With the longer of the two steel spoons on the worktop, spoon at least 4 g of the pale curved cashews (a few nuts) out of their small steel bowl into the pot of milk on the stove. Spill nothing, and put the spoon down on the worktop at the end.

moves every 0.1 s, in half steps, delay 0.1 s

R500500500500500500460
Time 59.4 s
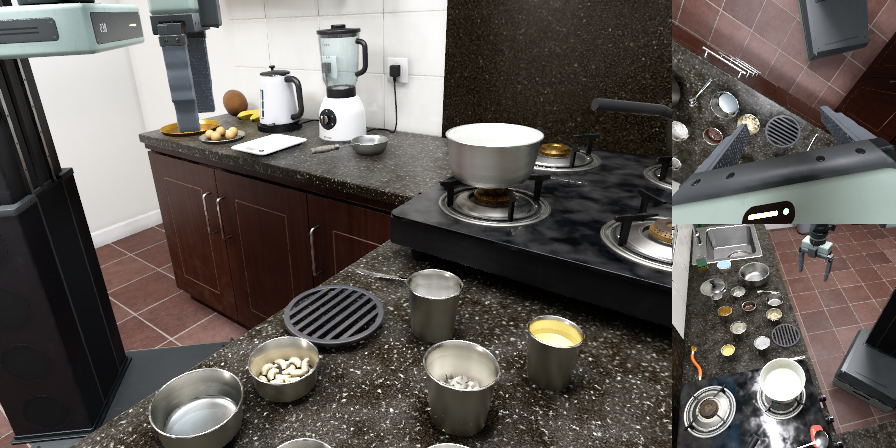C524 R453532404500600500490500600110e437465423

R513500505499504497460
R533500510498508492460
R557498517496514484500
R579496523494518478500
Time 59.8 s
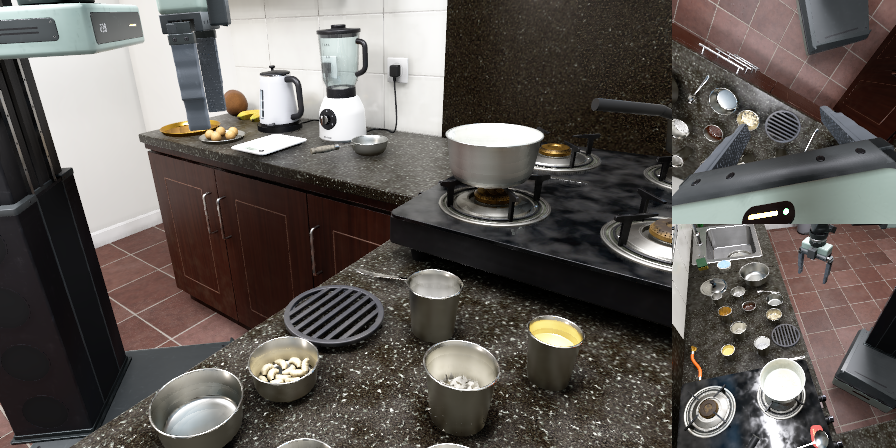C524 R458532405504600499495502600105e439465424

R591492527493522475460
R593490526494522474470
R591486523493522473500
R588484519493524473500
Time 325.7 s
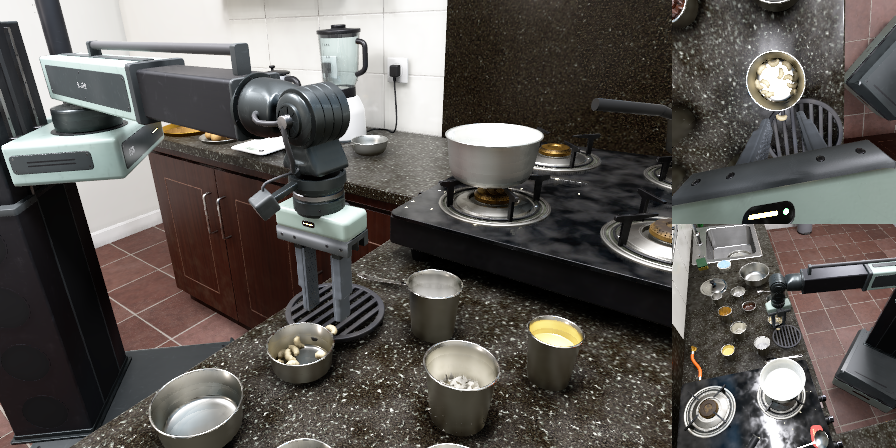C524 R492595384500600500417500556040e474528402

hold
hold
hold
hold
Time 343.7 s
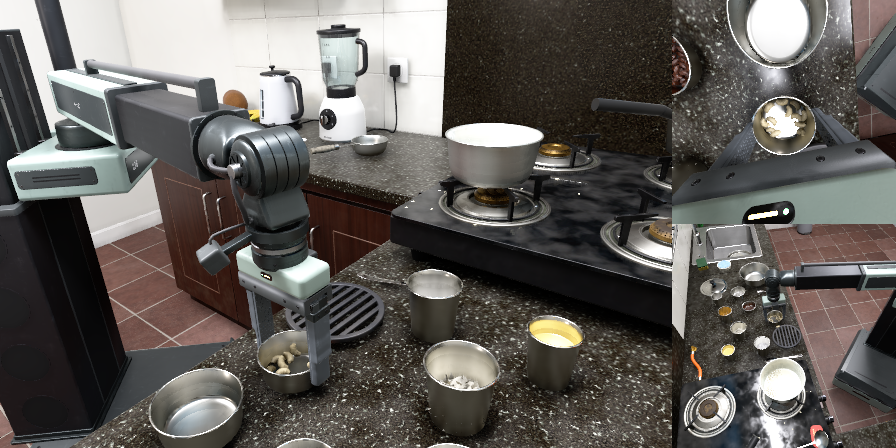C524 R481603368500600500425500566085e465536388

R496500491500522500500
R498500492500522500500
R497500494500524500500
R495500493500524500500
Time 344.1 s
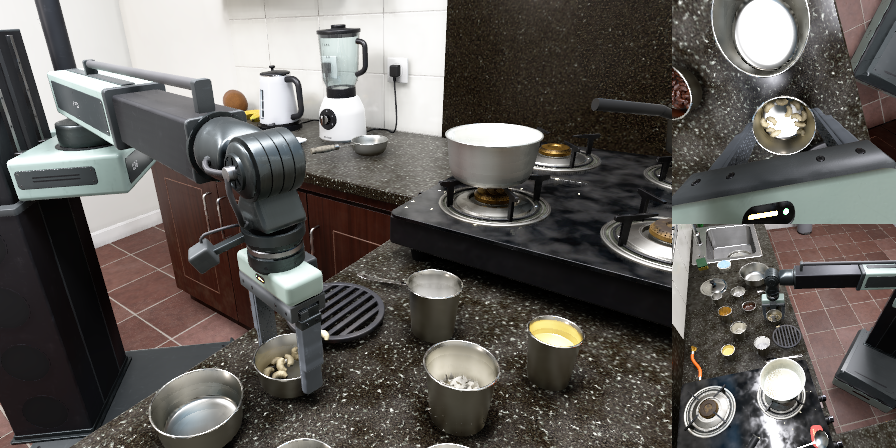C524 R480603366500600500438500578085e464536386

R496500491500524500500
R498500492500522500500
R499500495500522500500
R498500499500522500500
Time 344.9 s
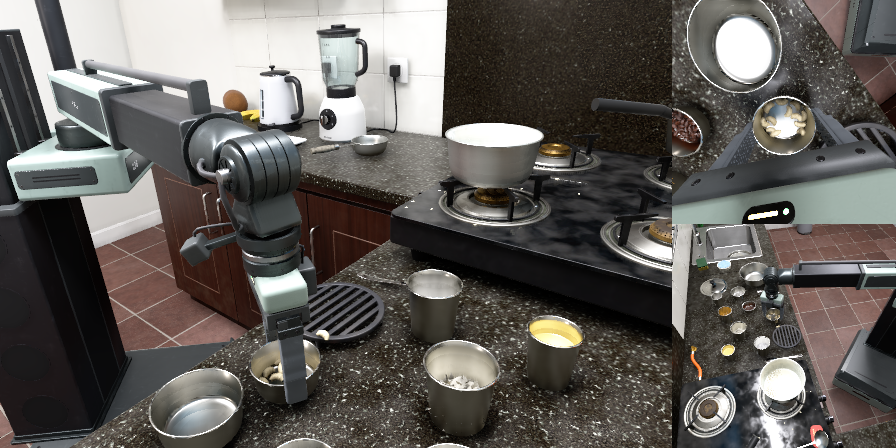C524 R479603364500600500466500594085e464536384

R500500500500500500519
hold
hold
hold
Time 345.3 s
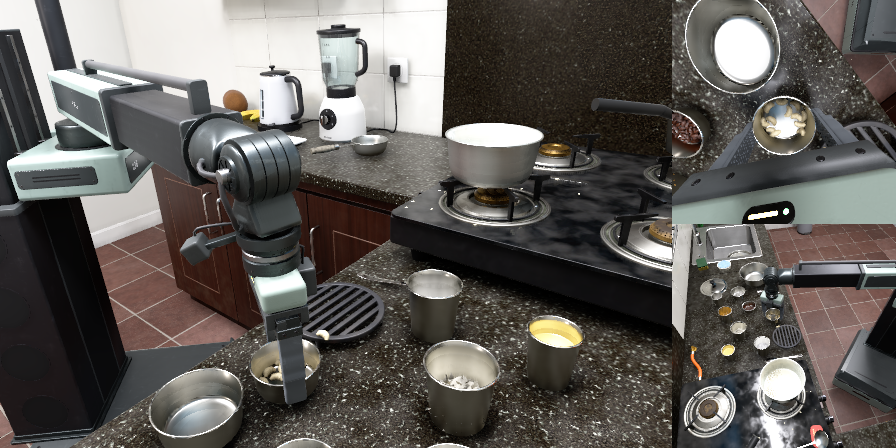C524 R479603364500600500467500594091e464536384

hold
hold
R500496500
R500482500e502482501
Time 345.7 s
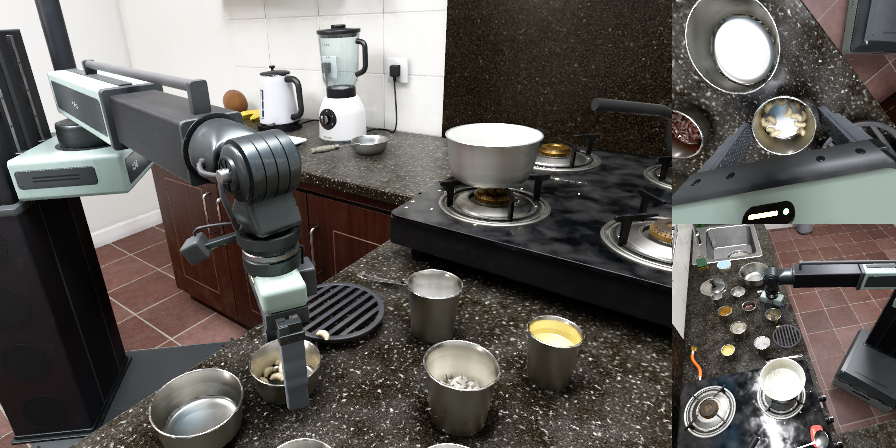C524 R479603364500600500466500594104e464536384

R500466500e502466501
R500458500e500458500
R500464500e500464500
R500478500e500478500
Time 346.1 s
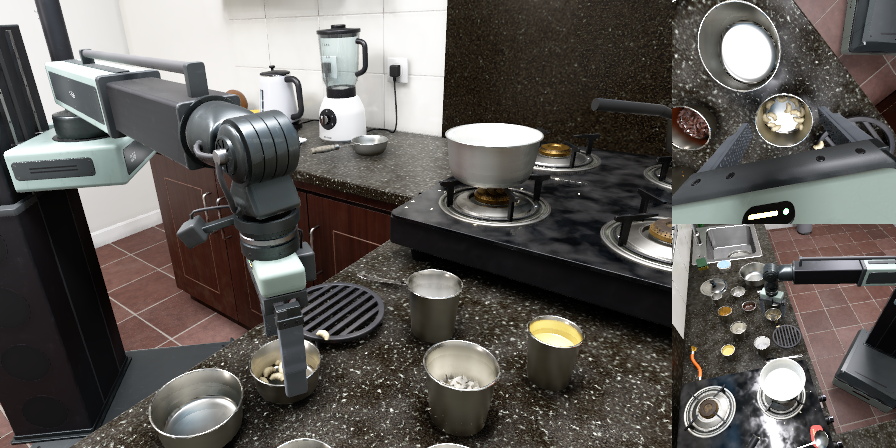C524 R479597364500600500466500594104e464530384

hold
hold
hold
hold
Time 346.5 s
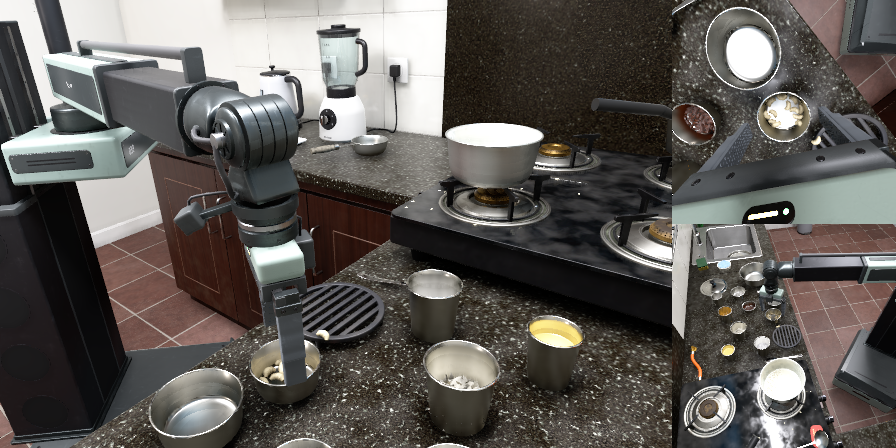C524 R479595364500600500466500594104e464527384

R503500506500510500497
R507500511500522500496
R512500519500534500500
R515500522500544500500
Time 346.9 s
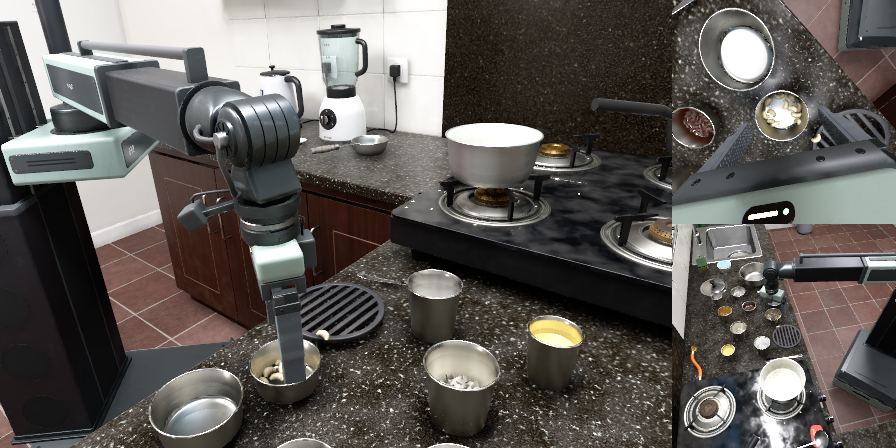C524 R480595366500600500474500597104e464528385

R517500526500548500497
R517500526500548500500
R516500525502548501497
R516500525502548501500
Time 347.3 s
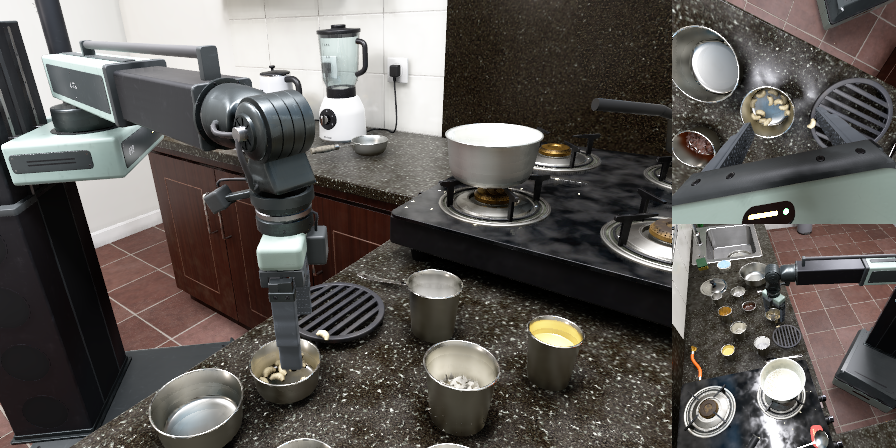C524 R483595371500600500509500600097e467528391

R518500524500548500497
R517500526500548500500
R516500525501548498497
R517500523501546498500
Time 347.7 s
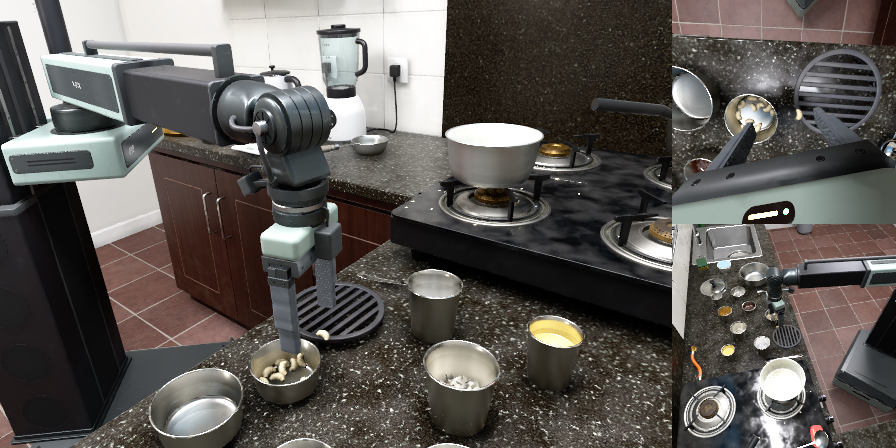C524 R487595377500600500544500590091e470528395

R514500520500538500497
R508500514500526500500
R505500507500514500497
hold
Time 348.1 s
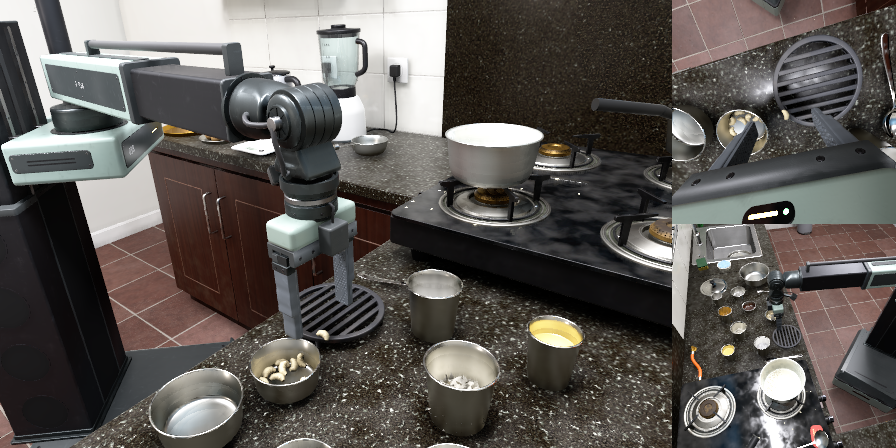C524 R490595381500600500568500573085e472528399

R500500500500500500497
hold
R500500500500500500497
hold
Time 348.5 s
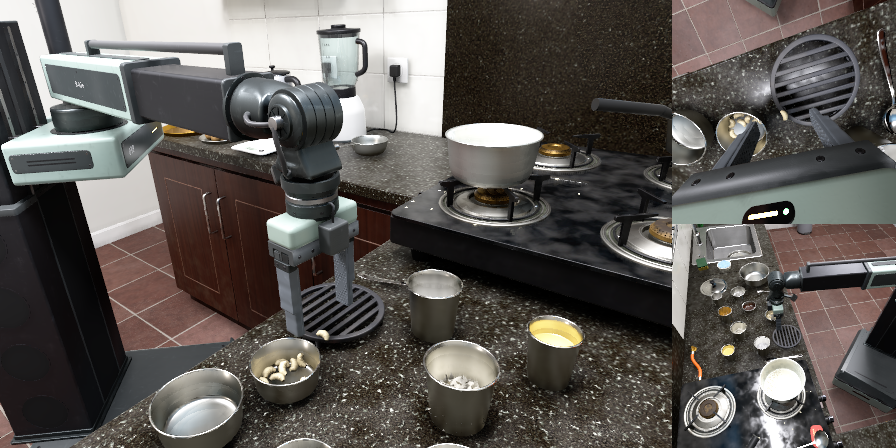C524 R490595381500600500570500572079e473528400

R500500500500498500497
hold
R500502500500500500497
R500512500e499512497
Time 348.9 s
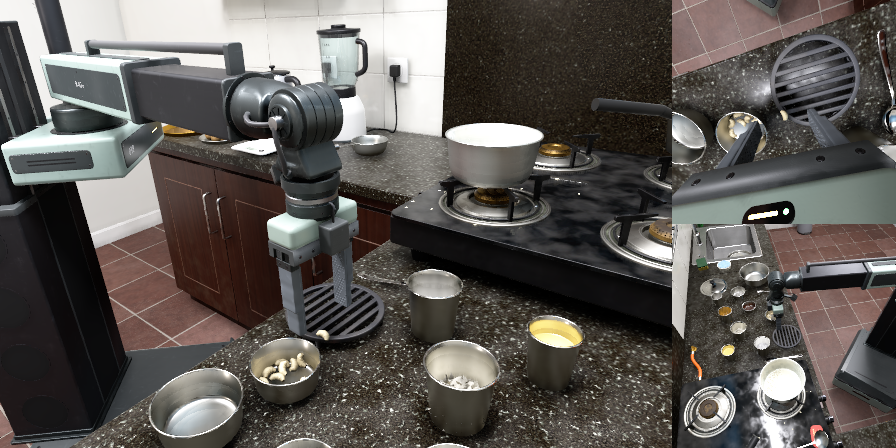C524 R490595381500600500569500572073e473528400

R500524500500500500497e499524497
R500528500e501528498
R500518500500500500497e501520498
hold
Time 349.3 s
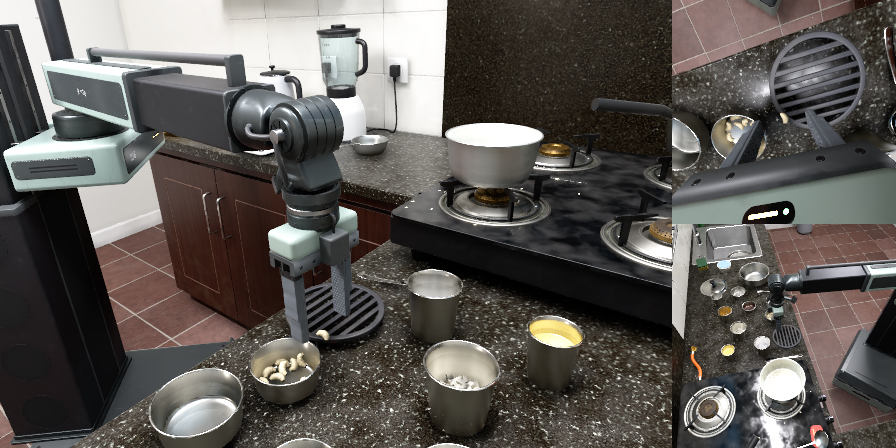C524 R490599381500600500569500572066e473532400

R499504495503500499497
hold
R499498502501500498497
hold
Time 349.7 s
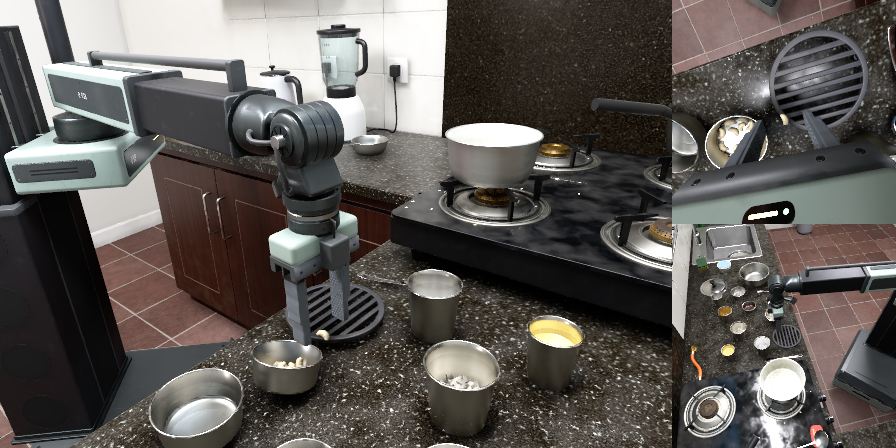C524 R490599381500600500569500572060e473533399

R500500500500500500497
hold
R500500500500500500497
hold
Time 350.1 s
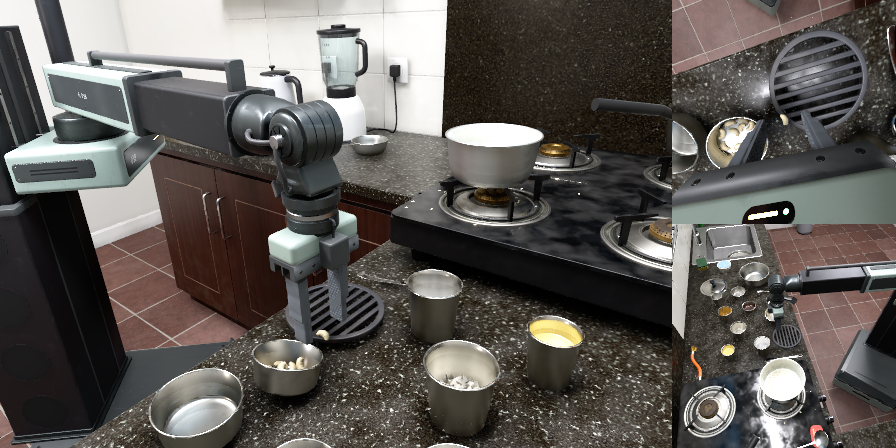C524 R490600381500600500569500572054e473532399

R500500500500500500497
hold
R500500500500500500497
hold
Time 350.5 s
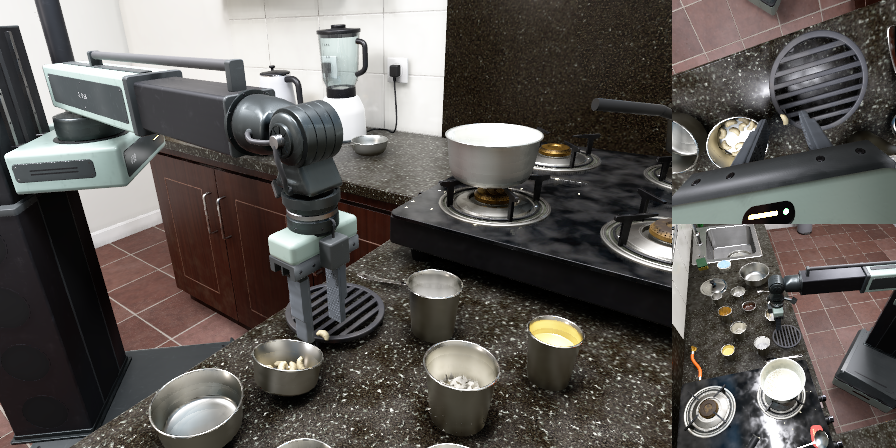C524 R490599381500600500569500572048e473532399

R500500500500500500497
hold
R500500500500500500497
hold
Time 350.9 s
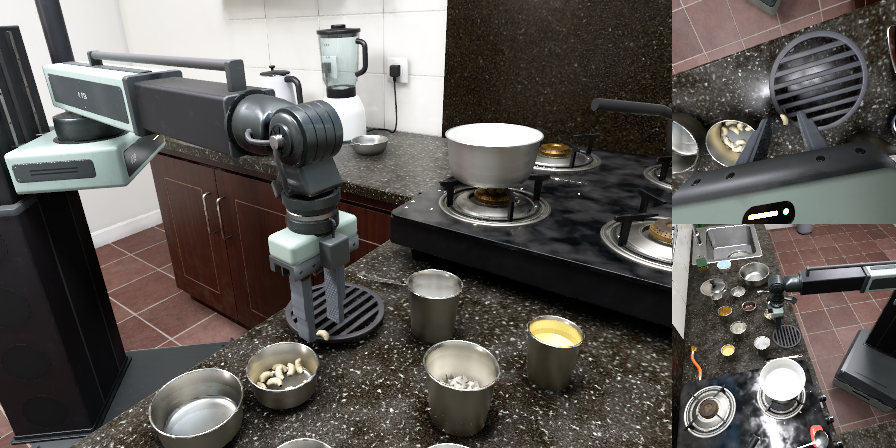C524 R490600381500600500569500572042e473532399

R500500500500500500497
hold
R500500500500500500497
hold
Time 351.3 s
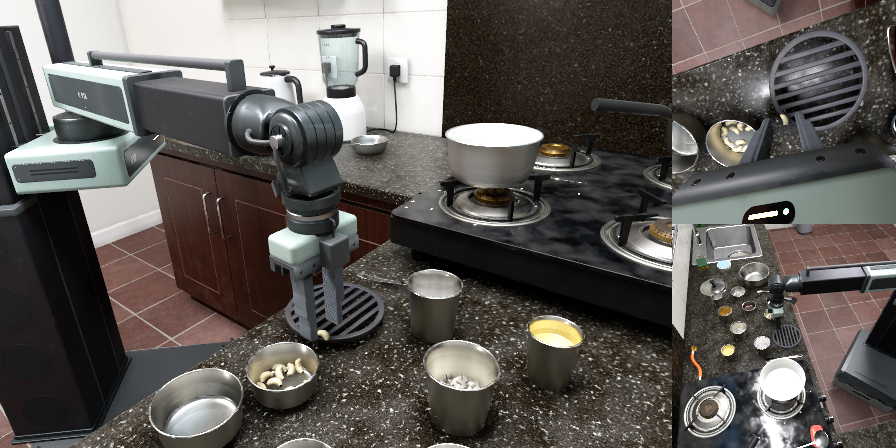C524 R490599381500600500569500572036e473532399

R500500500500500500497
R500500500500500500493
hold
hold
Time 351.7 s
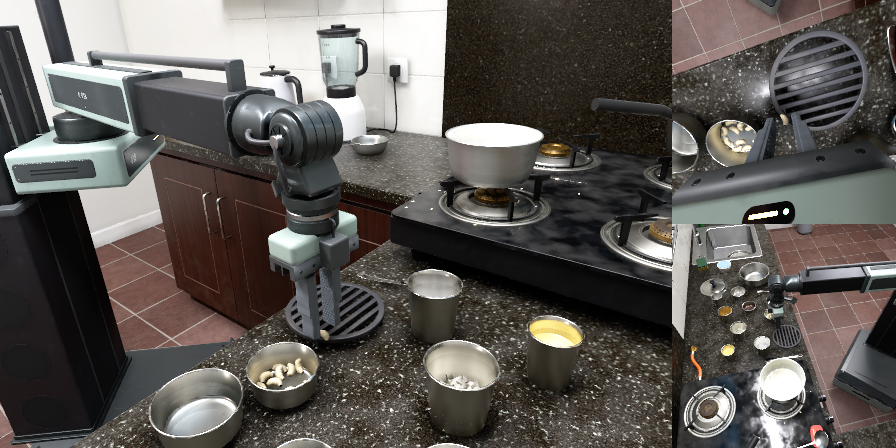C524 R490599381500600500569500572026e473532399

hold
R501500503
R502500504
hold
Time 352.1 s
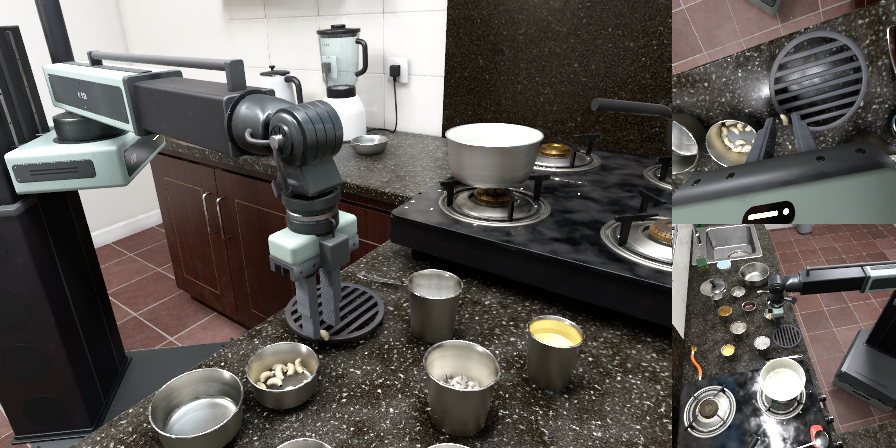C524 R490600381500600500569500572026e473532400

R502500501
hold
hold
hold
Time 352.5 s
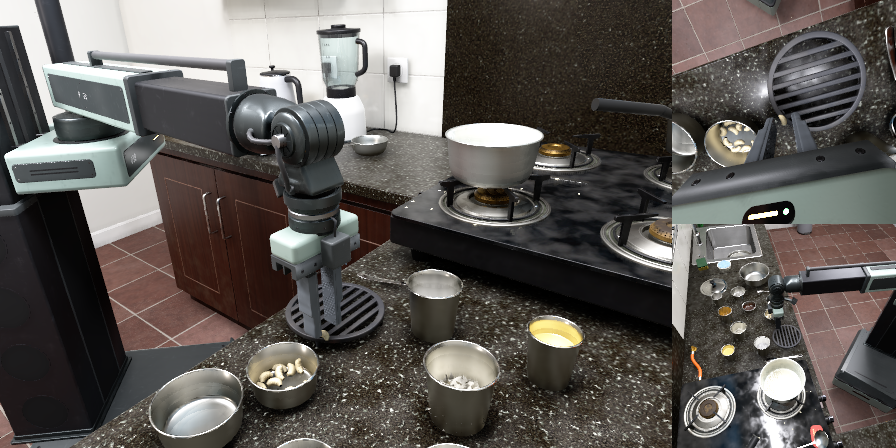C524 R490599382500600500569500572026e473532400

R500502500
R500504500
R500506500
R500506500
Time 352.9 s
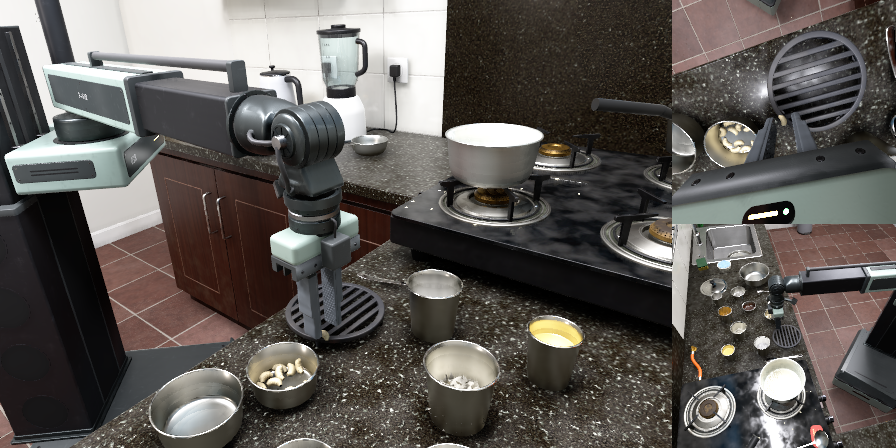C524 R490600382500600500569500572026e473533400

R500506500
R500508500
R500508500
R500506500
